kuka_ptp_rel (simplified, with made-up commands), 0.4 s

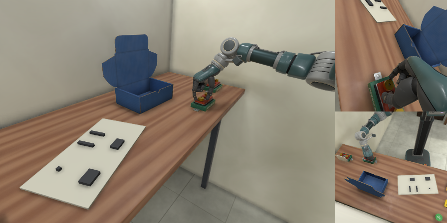R joints -5 64 19 77 88 -73 -51, 441 -538 51, -3 0 -100, 88 48 -3, 22, tips 15 21 125, 15 73 126, 7 44 74, -10 40 66, -22 39 59. Torso joints 725. Base. Camera 346 188 345, 28 -84 -46, -94 -34 5

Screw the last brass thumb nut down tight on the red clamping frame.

PTP_REL {A1 15.28, A2 0.43, A3 -12.26, A4 -11.24, A5 4.17, A6 -12.26, A7 -21.52}
GRIP(22.2)
